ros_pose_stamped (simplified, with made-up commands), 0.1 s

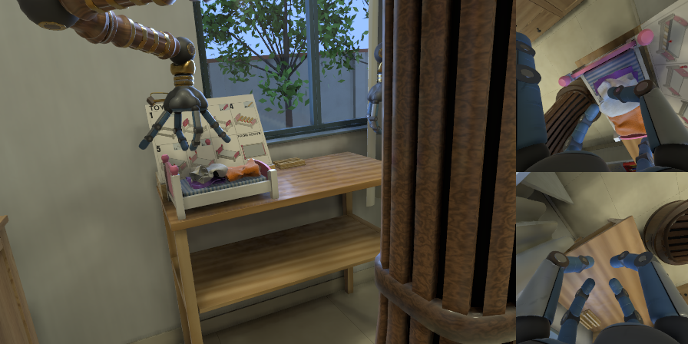R 636 -437 909, 0 0 -100, -25 97 0, 48, tips 0 -34 179, 34 0 178, 0 34 178, -34 0 178. L 620 329 957, -11 8 -99, 95 29 -9, 30, tips 0 28 176, 142 0 161, 0 -22 175, -140 0 163. Base. Camera -446 514 1144, 90 -34 -26, -37 -92 -8
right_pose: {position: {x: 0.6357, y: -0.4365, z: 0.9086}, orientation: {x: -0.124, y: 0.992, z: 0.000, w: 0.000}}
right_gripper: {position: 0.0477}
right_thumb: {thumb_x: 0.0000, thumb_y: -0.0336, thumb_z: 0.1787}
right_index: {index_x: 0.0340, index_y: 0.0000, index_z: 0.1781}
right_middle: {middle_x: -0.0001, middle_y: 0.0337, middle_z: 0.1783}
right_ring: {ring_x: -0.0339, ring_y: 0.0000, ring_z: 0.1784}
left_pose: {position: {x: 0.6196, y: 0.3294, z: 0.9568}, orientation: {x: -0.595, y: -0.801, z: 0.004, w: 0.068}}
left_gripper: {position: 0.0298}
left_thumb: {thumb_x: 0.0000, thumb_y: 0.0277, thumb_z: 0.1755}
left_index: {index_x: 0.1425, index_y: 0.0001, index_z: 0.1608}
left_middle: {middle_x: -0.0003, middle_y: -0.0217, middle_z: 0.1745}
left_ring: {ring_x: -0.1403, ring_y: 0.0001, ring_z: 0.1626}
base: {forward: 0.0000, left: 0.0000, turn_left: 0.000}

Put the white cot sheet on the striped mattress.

right_pose: {position: {x: 0.6358, y: -0.4366, z: 0.9086}, orientation: {x: -0.124, y: 0.992, z: 0.000, w: 0.000}}
right_gripper: {position: 0.0479}
right_thumb: {thumb_x: 0.0000, thumb_y: -0.0338, thumb_z: 0.1786}
right_index: {index_x: 0.0343, index_y: 0.0000, index_z: 0.1781}
right_middle: {middle_x: -0.0001, middle_y: 0.0344, middle_z: 0.1784}
right_ring: {ring_x: -0.0338, ring_y: 0.0000, ring_z: 0.1784}
left_pose: {position: {x: 0.6197, y: 0.3288, z: 0.9542}, orientation: {x: -0.595, y: -0.801, z: 0.003, w: 0.068}}
left_gripper: {position: 0.0434}
left_thumb: {thumb_x: 0.0000, thumb_y: 0.0322, thumb_z: 0.1787}
left_index: {index_x: 0.1456, index_y: 0.0002, index_z: 0.1578}
left_middle: {middle_x: -0.0003, middle_y: -0.0317, middle_z: 0.1785}
left_ring: {ring_x: -0.1453, ring_y: 0.0001, ring_z: 0.1586}
base: {forward: 0.0001, left: 0.0000, turn_left: 0.000}
